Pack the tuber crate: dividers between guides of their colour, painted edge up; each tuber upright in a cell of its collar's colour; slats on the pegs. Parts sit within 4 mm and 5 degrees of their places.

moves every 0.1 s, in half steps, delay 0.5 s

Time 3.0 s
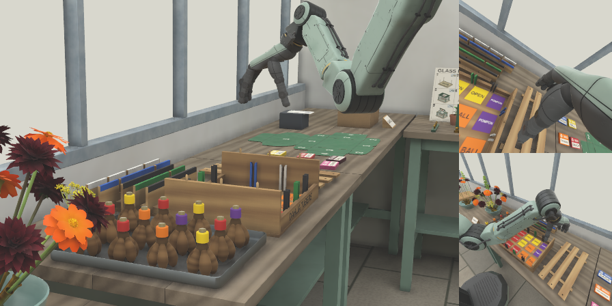C512 R524555697500600500414500552115t519487648i527625649m505626650r484626645e574540614

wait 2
Ri501500500m501500500r500488501
Ri502500500m502500500r500451492
Ri503500500m502500500r502431465
Rm502500500r503443438
Rr504475447
hold
Rr500500492
Ri500499500
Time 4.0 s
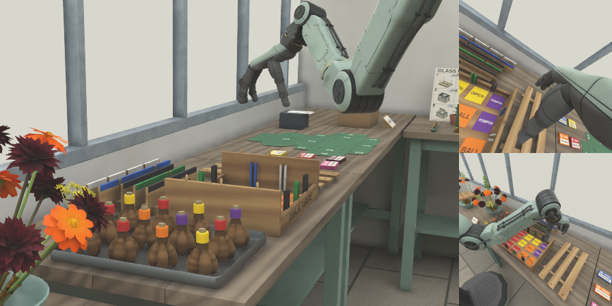C512 R524555697500600500414500552115t519487648i529625649m507626650r483573634e574540614

R487502495t500504501i500494501m500496500
R466508487500498500500t500507501i500491501m500493500
R441514479t500509501i500489500m500490500
R418518471500496500500t500510500i500490500m500490500
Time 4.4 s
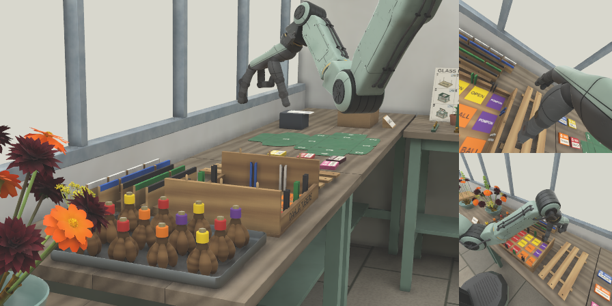C512 R524555697500600500414500552115t519487647i530625649m508626650r487548581e574540614

R405520467t500510500i500490500m500490500
R401520465500496500500t500510500i500490500m500490500
R401520465502496501500t500510500i500490500m500489500
R403520466502496501500t500511500i500490500m500489500
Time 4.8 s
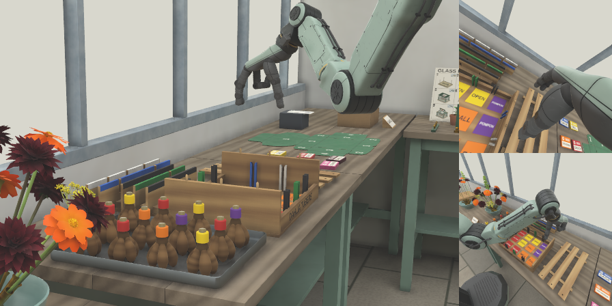C512 R517556695500600500414500551103t520494649i530614650m508618650r487548580e571540613

R403522466500496500500t500511500i500490500m500489500
R403520466501496503500t500510500i500489500m500489500
R403520466501496503500t500510500i500489500m500489500
R403522466502496501500t500509500i500489500m500490500
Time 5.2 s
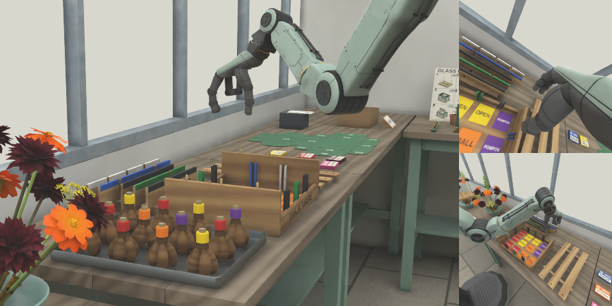C512 R496561688500600500412500548077t520507649i530601650m508605650r487548580e562540609

R403520466502496501500t500509500i500490500m500490500
R403520466501496503500t500510500i500494500m500490500
R403520466501496503500t500510500i500494500m500495500
R405522467500496500500t500504500m500495500
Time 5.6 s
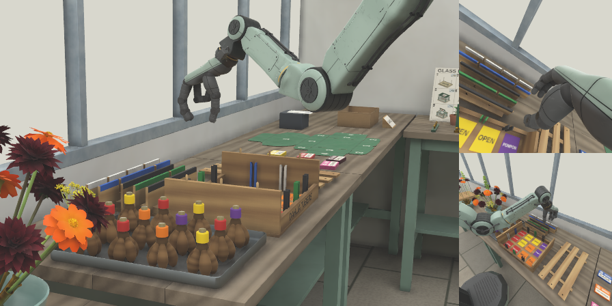C512 R474566680500600500411501546049t520520649i530587650m508590650r487548580e552537606

R408520468502496501500t500504500m500496500
R414516471501496503500t500502499i500498499m500498499
R431514476t500508498i500496499m500497499r500500498
R454508485501498503500t500502500i500501500m500499500r499500500
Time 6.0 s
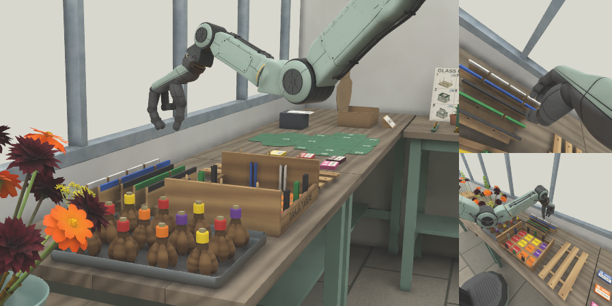C512 R453571673501600500410501543026t520532649i530577650m508578650r487548580e541532604

R475504492t500502500i500499500m500499500r500500499
R492500498t500505499i500498499m500497499r500501497
Rt500499500i500501500m500501500r500500501
hold
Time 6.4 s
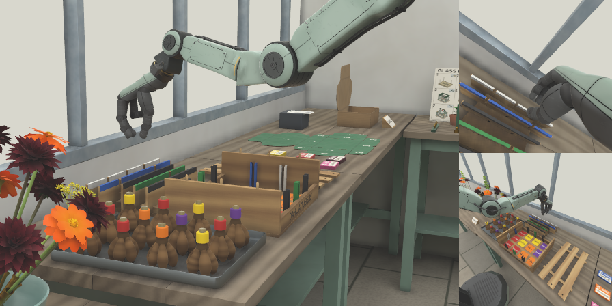C512 R434575666501600499409501540017t520537648i530573650m508575649r487548579e530522604

hold
R500506500
R500518500e500518500
R500532500e500536500
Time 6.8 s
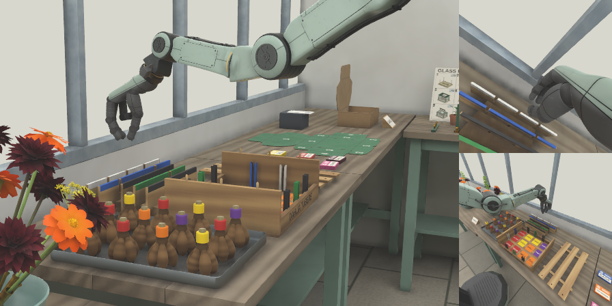C512 R431575665500600500408500540012t520541648i530572649m508573649r486549578e528520604

R500536500e500540500
R500526500e500528500
R500510500e500512500
hold
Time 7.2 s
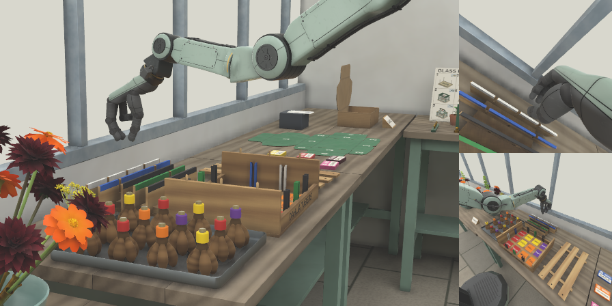C512 R431577665500600500408500540017t520538648i530574650m508575649r486548580e528522604

hold
hold
R500506500
R500522500
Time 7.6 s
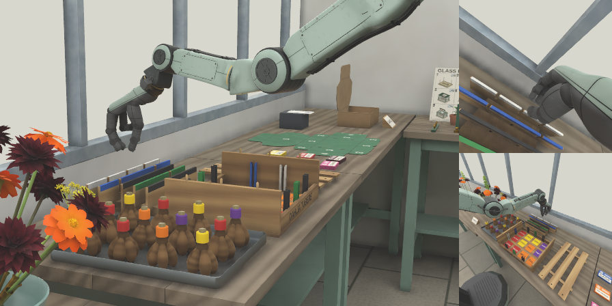C512 R431583665500600500408500540017t520538648i530574650m508575649r486548580e528528604

R502540501
R501556503
R501562503
R502550501
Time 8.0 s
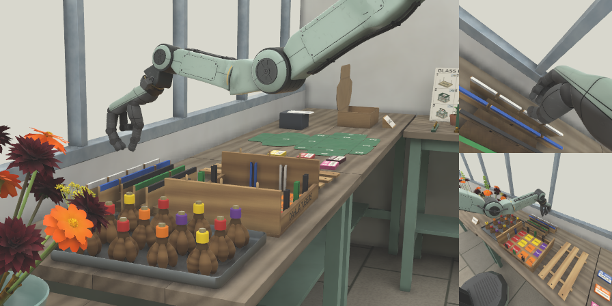C512 R431583665500600500408500540017t520538648i530574650m508575649r486548580e528528604

R502536501
R500526500
R500520500
hold
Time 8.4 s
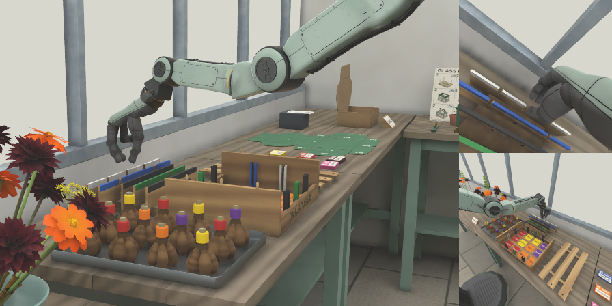C512 R431594666500600500408500540018t520538648i530574650m508575649r486548580e527526604

R500504500
hold
R501500498
hold
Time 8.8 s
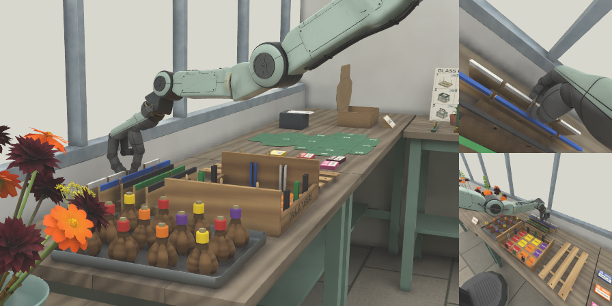C512 R431601666500600500408500540018t520538648i530574650m508575649r486548580e526524605

hold
Ri500499500m500499500
R500502500t500503500i500496500m500496500
hold
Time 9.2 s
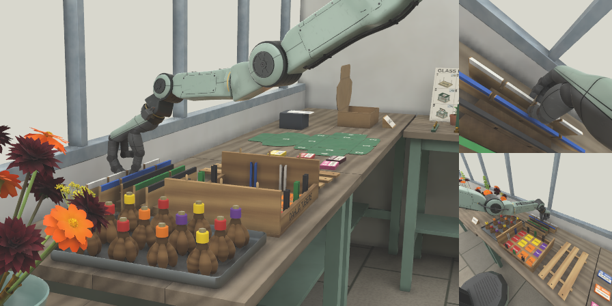C512 R431601666500600500408500540018t520538648i530574650m508575649r486548580e526524605

Rt500503500i500496500m500496500
Rt500503500i500496500m500496500
Ri500496500m500496500
Rt500503500i500495500m500496500
Rt500503500i500495500m500496500
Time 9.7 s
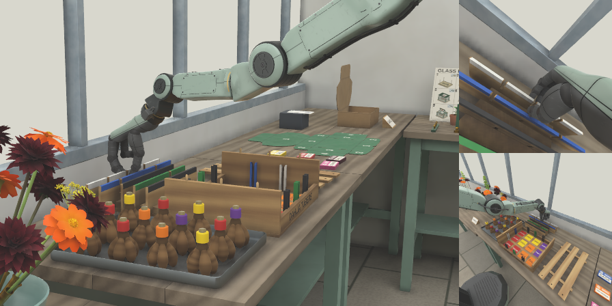C512 R431601666500600500408500540012t520540648i530571650m508572649r486548580e526524605

Rt500503500i501500500m500496500
R500498500t499500500i500498499m500500499
R500486500t500504499i499497499m500499499r500500498
R500472500t501508497i498494498m500497498r500500496
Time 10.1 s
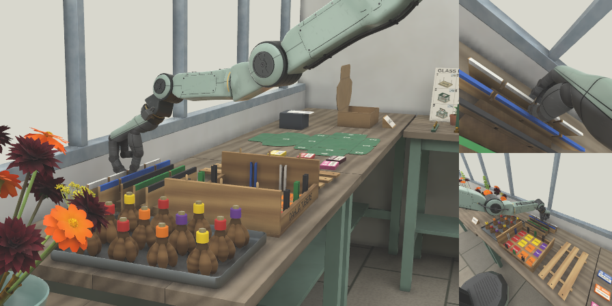C512 R431601666500600500408500540005t520543648i530567650m508567650r486548580e526524605

R501458498t501509497m500496498
R500444500t501509497i499494498m500496498r500500496
R500422500r500500497
R503404499r500500497
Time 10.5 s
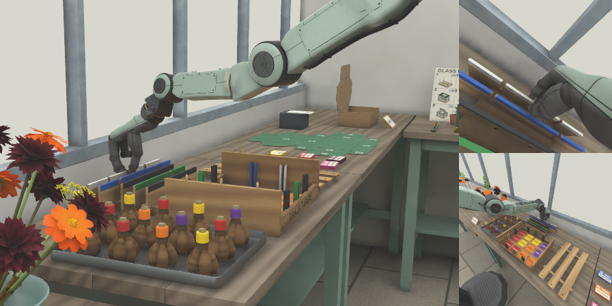C512 R431600666500600500408500540003t520544649i531565650m508566649r486548580e526525605

R518406496r500501497
R533418492
R548438489r500501497
R564464486501498498500
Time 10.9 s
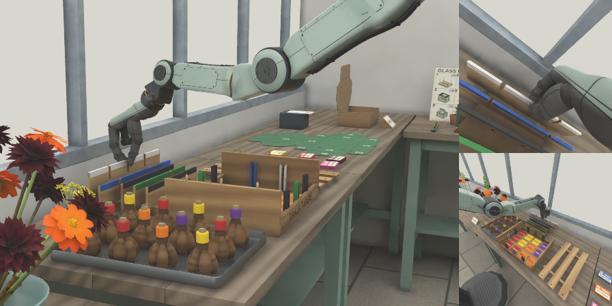C512 R431588666500600500408499540001t520545648i531564650m508565649r486548574e528528604

R577486481r500501497
R591494477
R603496475500498500500
R610500474r500501499
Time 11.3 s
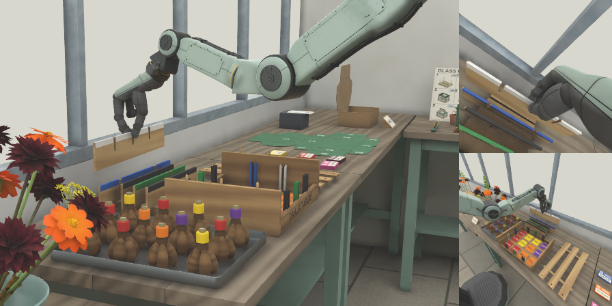C512 R438570664499600501408499540001t520545648i531564650m508565649r486549571e532533602

R612500475
R610500474499498497500
R610502474501498498500
R610502474501498498500
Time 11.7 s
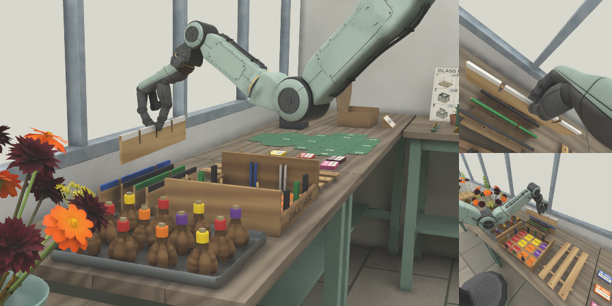C512 R457568659499600502408498539001t520545648i531564650m508565649r486550568e544547597

R610500474
R609500476499498497500
R609502476
R605502475498498499500
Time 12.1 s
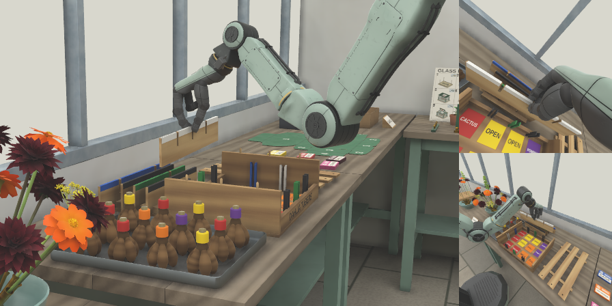C512 R481567653498600504408497538001t520545648i531564650m508565649r486551567e559558590

R596500475500498500500
R574500482501498498500
R551500488
R527500496
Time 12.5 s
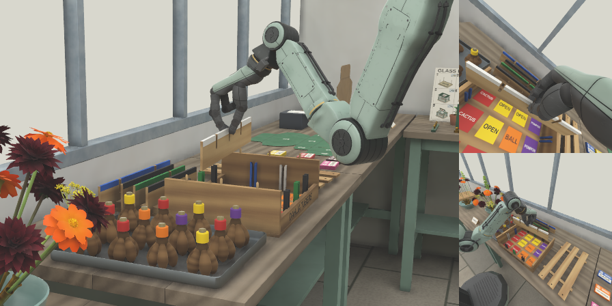C512 R505567648498600505407497537001t520545648i531564650m508565649r486551567e573564582

hold
R500500500
hold
R500500500
